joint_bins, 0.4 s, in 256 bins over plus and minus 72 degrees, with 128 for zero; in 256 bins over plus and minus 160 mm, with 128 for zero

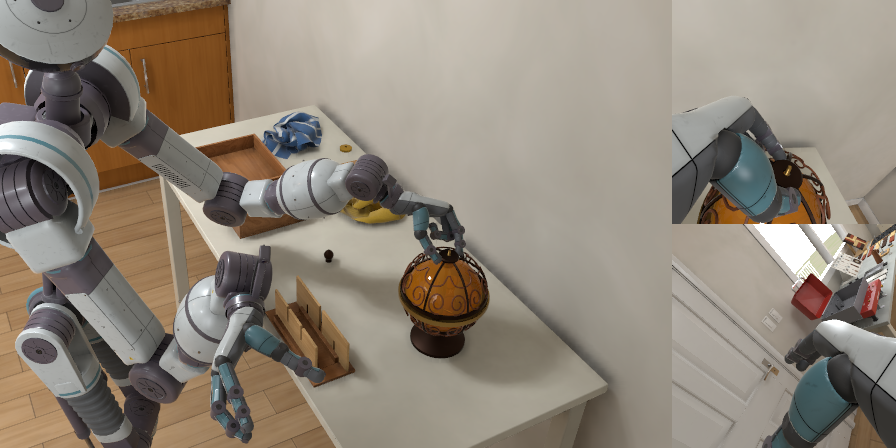R joints 30 -1 22 133 -63 -81 101, 490 -588 478, 69 -68 -25, -70 -72 0, 119, tips 21 -14 152, 30 130 154, 6 130 155. L joints 42 15 -25 98 17 -65 74, 829 37 269, 35 -65 -68, -88 -47 -1, 22, tips 22 -30 153, 22 -89 155, 9 -56 78. Torso joints 562. Base. Camera 558 -1369 1379, 1 80 -59, 100 1 2

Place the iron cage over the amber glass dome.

128 128 128 128 128 128 128 255 128 128 128 128 128 128 128 128 128 127 128 128 127 128 129 128 16 128 128 128 128 128 128 128 128 128 128 128 128 128
